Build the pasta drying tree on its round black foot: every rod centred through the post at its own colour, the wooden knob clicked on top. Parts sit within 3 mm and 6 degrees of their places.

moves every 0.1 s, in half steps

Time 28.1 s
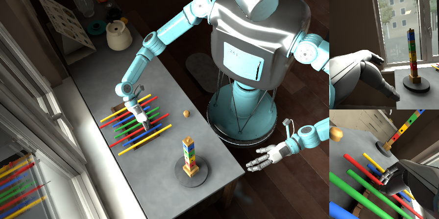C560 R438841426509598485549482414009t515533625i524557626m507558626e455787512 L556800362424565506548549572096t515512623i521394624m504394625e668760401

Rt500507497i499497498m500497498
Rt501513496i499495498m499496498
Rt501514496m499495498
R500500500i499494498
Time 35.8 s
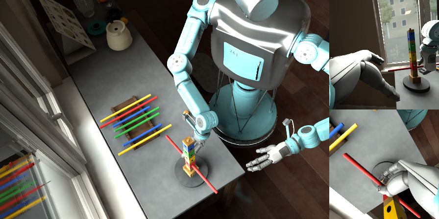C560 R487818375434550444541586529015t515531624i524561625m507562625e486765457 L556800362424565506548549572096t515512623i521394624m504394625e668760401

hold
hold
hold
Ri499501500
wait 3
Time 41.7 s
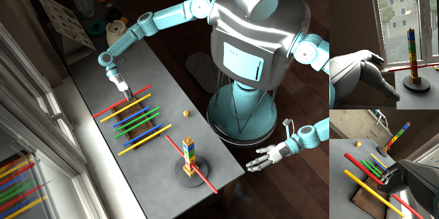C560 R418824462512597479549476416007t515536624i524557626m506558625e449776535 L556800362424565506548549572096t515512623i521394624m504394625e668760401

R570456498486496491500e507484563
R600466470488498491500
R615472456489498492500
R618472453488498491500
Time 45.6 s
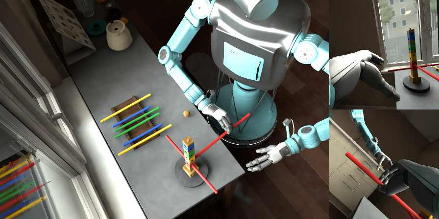C560 R535812400541571443545429445007t515535624i524557625m506557625e472804504 L556800362424565506548549572096t515512623i521394624m504394625e668760401

hold
R500500500
hold
hold
R484500487
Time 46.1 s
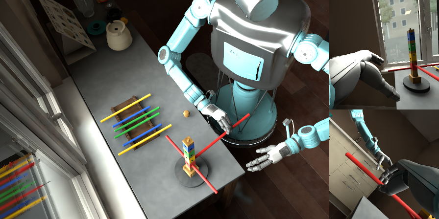C560 R534812400542571443545429445007t515535624i524557625m506557625e472803504 L556800362424565506548549572096t515512623i521394624m504394625e668760401

R465500472
R447502460
R438500454
R435500450
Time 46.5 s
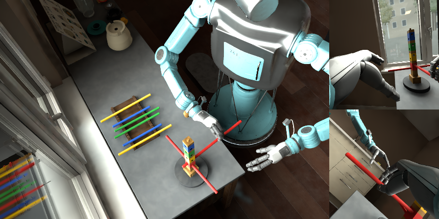C560 R523812391541571443545429445007t515535624i524557625m506557625e469799499 L556800362424565506548549572096t515512623i521394624m504394625e668760401

R433500449
R433500449
R433500449500502500500
R435500450
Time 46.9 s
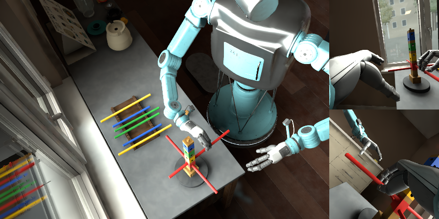C560 R508812380542571443545429445007t515535624i524557625m506557625e472798491 L556800362424565506548549572096t515512623i521394624m504394625e668760401

R438500453
R452500464
R468500475
R484500489
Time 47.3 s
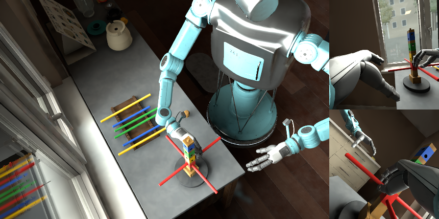C560 R499812373542571443545429445007t515535624i524557625m506557625e475794483 L556800362424565506548549572096t515512623i521394624m504394625e668760401

hold
R500500500
hold
hold
Rt500507498i499497499m500497499
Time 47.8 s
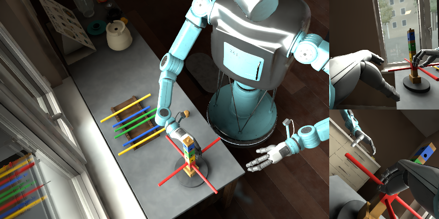C560 R499812373541571443545429445007t515535624i524557625m506557625e475794482 L556800362424565506548549572096t515512623i521394624m504394625e668760401

Rt500501500i500499500m500499500
Rt500499500i500501500m500501500
Rt500499500i500502500m500502500
Rt500498500i500502500m500502500
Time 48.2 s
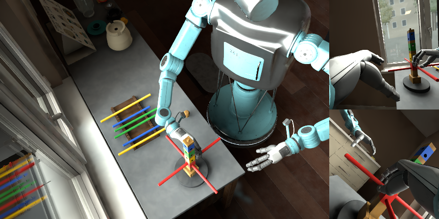C560 R499812373541571443545429445011t515533625i524559625m506559626e475794482 L556800362424565506548549572096t515512623i521394624m504394625e668760401

Rt500498500i500503500m500503500
Rt500497500i500503500
Rm500503500
hold
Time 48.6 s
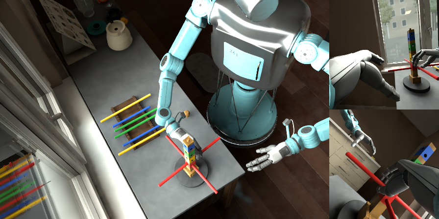C560 R499812373541571443545429445017t515530625i524562625m506563626e475794482 L556800362424565506548549572096t515512623i521394624m504394625e668760401

hold
hold
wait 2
R489482514t500502500i500499500m500498500
R475466532e461490533
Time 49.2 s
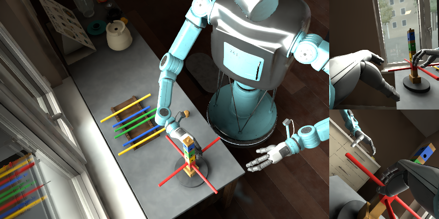C560 R498811374541571443545429445018t515530625i524563625m506563626e474794483 L556800361424565506548549573096t515512623i521394624m504394625e668760401

R455460550505502505500
R441464565510504510500
R427480575517506518500
R416496579522508523500
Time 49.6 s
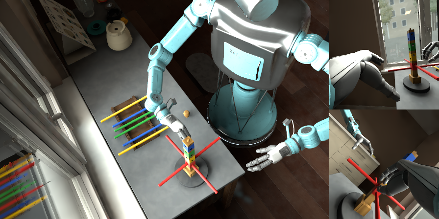C560 R486804387534578447548437439015t515532625i524562625m506561626e460788497 L556800362424565506548549572096t515512623i521394624m504394625e668760401

R410508577525510528500
R410516577526510530500e450448563
R410526569530512533500
R412542559533514536500
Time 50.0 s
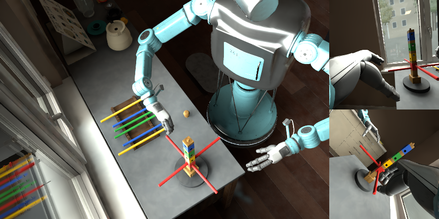C560 R466808404511592461554462425015t515532625i524562625m506561626e450778510 L556800362424565506548549572096t515512623i521394624m504394625e668760401

R419564545535516538500
R430580532535514536500
R449584520527510528500
R467576510516508520500
